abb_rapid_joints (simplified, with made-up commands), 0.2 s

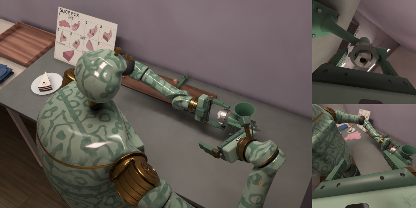R joints 39 42 6 119 -101 125 -75, 344 -214 1245, -9 90 -43, 99 10 1, 110. L joints 68 33 -99 87 -111 -27 -58, 542 -9 1012, 46 -89 -1, 31 15 94, 90. Torso joints 391. Base. Camera -89 -749 2119, 28 63 -72, 87 -49 -9
T_ROB_R: MoveAbsJ [39.2,42.4,6.5,118.7,-101.0,125.1,-75.1], v10, fine, tool0;
T_ROB_R: g_MoveTo 110.0;
T_ROB_L: MoveAbsJ [67.6,32.9,-99.0,86.5,-111.4,-27.4,-58.1], v10, fine, tool0;
T_ROB_L: g_MoveTo 90.4;
Set_torso [391.4];
Set_base [0.0,0.0,0.0];

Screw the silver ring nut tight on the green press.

T_ROB_L: MoveAbsJ [70.2,32.5,-102.7,86.3,-107.3,-29.6,-32.5], v80, fine, tool0;
